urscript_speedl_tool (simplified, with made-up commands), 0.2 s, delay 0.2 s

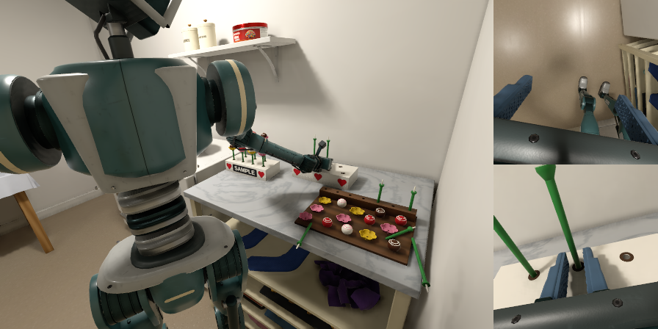R 348 425 1013, 62 27 74, 77 1 -64, 20. L -699 239 779, 0 100 0, 92 0 38, 110. Base. Camera 508, -3 38 92, 100 8 0

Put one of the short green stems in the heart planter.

right: speedl(in_tool([0.002, 0.003, -0.027, 0.00, 0.00, 0.00]), a=5)
right: rq_move(208)
left: speedl(in_tool([0.000, 0.000, 0.000, 0.00, 0.00, 0.00]), a=5)
left: rq_move(0)
set_base([0.000, 0.000, 0.00])
